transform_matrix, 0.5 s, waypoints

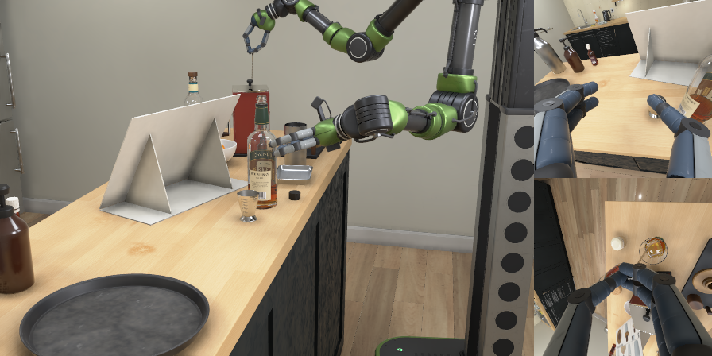R 713 -541 1254, 42 1 -91, -91 -2 -42, 0, tips 0 -4 144, 12 3 146, -12 3 146. L 525 449 1127, 94 0 -33, -9 -96 -26, 68, tips 0 43 145, 12 -42 147, -12 -42 146. Base. Camera 413 1875 1491, 10 -95 -29, -100 -10 -1
right matrix: 0.018 -0.906 0.424 0.713 -1.000 -0.017 0.008 -0.541 0.000 -0.424 -0.906 1.254; gripper: 0.000; thumb: 0.000 -0.004 0.144; index: 0.012 0.003 0.146; middle: -0.012 0.003 0.146
left matrix: 0.322 -0.088 0.942 0.525 -0.271 -0.963 0.003 0.449 0.907 -0.256 -0.334 1.127; gripper: 0.068; thumb: 0.000 0.043 0.145; index: 0.012 -0.042 0.147; middle: -0.012 -0.042 0.146
base: 0.000 0.000 0.000

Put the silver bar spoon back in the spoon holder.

right matrix: 0.020 -0.906 0.423 0.713 -1.000 -0.017 0.010 -0.541 -0.002 -0.423 -0.906 1.253; thumb: 0.000 0.001 0.142; index: 0.012 -0.001 0.144; middle: -0.012 -0.002 0.144
left matrix: 0.322 -0.088 0.943 0.525 -0.270 -0.963 0.003 0.449 0.907 -0.255 -0.334 1.127; index: 0.012 -0.043 0.147; middle: -0.012 -0.041 0.146
base: 0.000 0.000 0.001
